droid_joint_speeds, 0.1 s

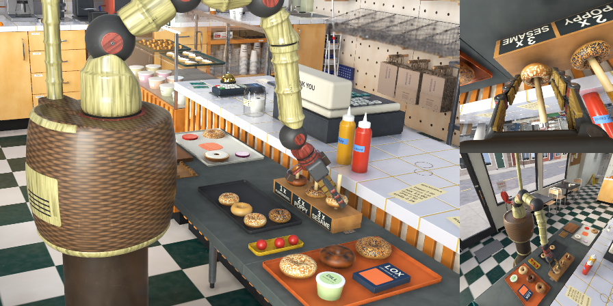R joints 29 55 27 87 -9 -29 12, 656 -322 932, 58 -23 -78, 50 86 11, 65. Torso joints 504. Base. Camera -839 -1325 1674, 67 67 -33, 71 -70 4

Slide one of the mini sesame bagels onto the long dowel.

[0.01, 0.06, 0.00, -0.05, -0.02, 0.01, 0.01, 0.39, 0.000, 0.000, 0.000, 0.00]
